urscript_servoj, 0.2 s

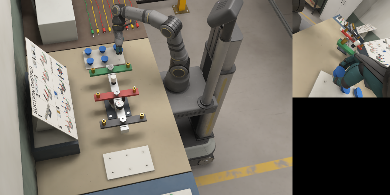R joints 21 9 -26 100 36 92 -125, 349 -160 912, 0 0 -100, 30 95 0, 20, tips 13 22 104, 20 55 105, 5 55 104. Torso joints 390. Base. Camera 602 1211 2491, -17 -54 -82, -97 23 5
servoj([0.3660, 0.1594, -0.4519, 1.7444, 0.6214, 1.6083, -2.1766])
rq_move(191)
set_thumb([0.013, 0.022, 0.104])
set_index([0.020, 0.055, 0.105])
set_middle([0.005, 0.055, 0.104])
set_torso([0.390])
set_base([0.000, 0.000, 0.0000])

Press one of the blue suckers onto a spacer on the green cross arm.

servoj([0.3174, 0.0333, -0.4108, 1.7313, 0.5674, 1.7328, -2.1316])
rq_move(238)
set_thumb([0.015, 0.039, 0.099])
set_index([0.018, 0.045, 0.102])
set_middle([0.005, 0.047, 0.101])
